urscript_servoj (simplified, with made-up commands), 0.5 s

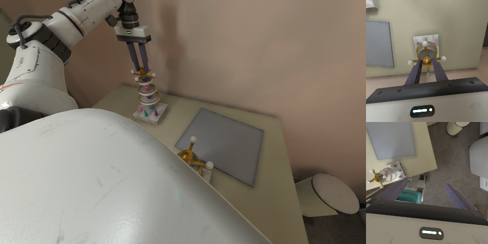R joints 157 38 -115 101 -37 102 -123, 325 -181 474, 0 0 -100, 0 -100 0, 128. L joints 120 78 -103 70 90 -107 -161, 402 607 287, 0 0 -100, -47 88 0, 36. Torso joints 356. Base. Head 45 49. Camera 126 55 562, 47 46 -75, 70 -71 0
right: servoj([2.7448, 0.6618, -2.0024, 1.7560, -0.6457, 1.7851, -2.1502])
right: rq_move(0)
left: servoj([2.0976, 1.3697, -1.8060, 1.2208, 1.5696, -1.8707, -2.8123])
left: rq_move(183)
set_torso([0.356])
set_base([0.000, 0.000, 0.0000])
set_head([0.7795, 0.8507])

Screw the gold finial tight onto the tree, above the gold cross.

left: servoj([2.0620, 1.3726, -1.7650, 1.2230, 1.5610, -1.8738, -2.2471])
set_base([0.000, 0.000, -0.0003])
